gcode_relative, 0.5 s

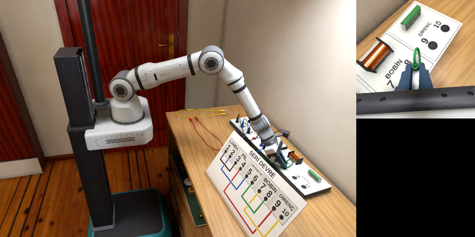R 749 -303 52, 48 -43 -77, -68 -74 0, 13. Base. Camera 85 -1037 817, 18 83 -53, 98 -20 2

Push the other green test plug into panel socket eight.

G91 G1 X0.3 Y0.0 Z0.9 A0.0 B0.0 C0.0 S32.5
